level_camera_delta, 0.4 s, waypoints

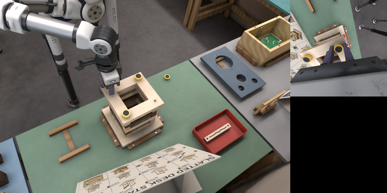R -90 634 460, 0 100 0, -39 0 92, 29. Base. Camera 841, 5 83 56, 100 -6 0

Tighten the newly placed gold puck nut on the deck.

R501502500500496500513 B500500500
